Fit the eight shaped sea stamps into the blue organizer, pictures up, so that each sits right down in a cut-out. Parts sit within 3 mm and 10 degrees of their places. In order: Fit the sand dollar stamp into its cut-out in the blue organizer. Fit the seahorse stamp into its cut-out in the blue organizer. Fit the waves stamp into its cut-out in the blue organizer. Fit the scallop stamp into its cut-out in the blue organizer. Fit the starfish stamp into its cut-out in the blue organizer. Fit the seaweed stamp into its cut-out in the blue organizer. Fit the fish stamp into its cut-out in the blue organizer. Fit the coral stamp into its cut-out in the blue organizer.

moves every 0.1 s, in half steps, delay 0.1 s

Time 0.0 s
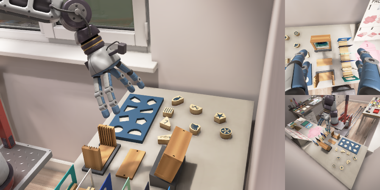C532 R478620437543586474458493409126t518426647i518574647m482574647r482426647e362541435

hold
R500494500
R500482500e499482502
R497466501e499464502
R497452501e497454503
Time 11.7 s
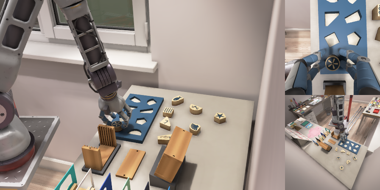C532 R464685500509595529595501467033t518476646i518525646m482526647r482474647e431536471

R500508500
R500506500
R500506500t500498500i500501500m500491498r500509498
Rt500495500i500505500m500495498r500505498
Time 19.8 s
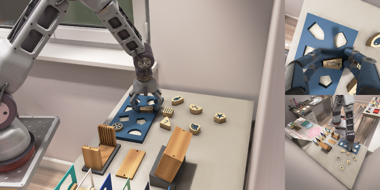C532 R491688529499597522600500504063t518461646i518539646m482539647r482461647e443550486

R521458495508512496500t500505500i500495500m500495500r500505500
R542460487512522496500
R558470481515530496500t500505500i500495500m500495500r500505500
R568486481514532497500i500496500m500496500r500504500
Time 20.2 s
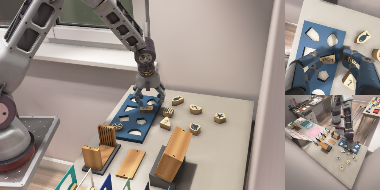C532 R497679527504596528600498493054t518465646i518535646m482535647r482465647e441546482

R568502481513532499500t500504499i500494499m500493499r500507499
R563514482513530499500t500501500i500499500m500499500r500501500
R548522486509524501500m500501500
R533530491505516503500
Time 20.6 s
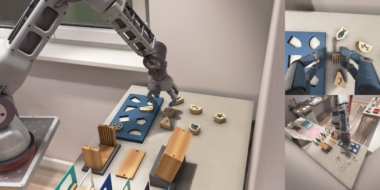C532 R510680524512593535596499471047t518468646i518531646m482530646r482469646e446549478

R517524497
R507514497
hold
hold
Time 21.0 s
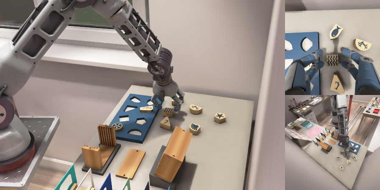C532 R514684523512593535594500466048t518468646i518532646m482532646r482468647e451553478

hold
R501504506
R502508511t500501500i500499500m500499500r500502500
R502510508t500502500i500497500m500497500r500503500
R501510503t500504499i500494499m500494499r500506499
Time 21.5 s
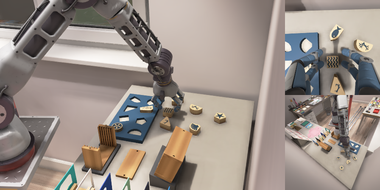C532 R514685524512593535594500466048t518468646i518532646m482532646r482469647e451553479

R500514500t500502500i500498500m500498500r500502500
R500516500t500504500i500496500m500496500r500504500
R500512500t500504501i500496501m500496501r500504501
R500506500t500504500r500505500
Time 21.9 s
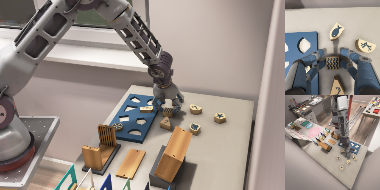C532 R514688524513593535594500466039t518472646i518527646m482527646r482473646e452555479

Rt500504500i500496500m500496500
Rt500503499i500496498m500495498r500505498
Ri500496498m500494498r500506498
Ri500497499
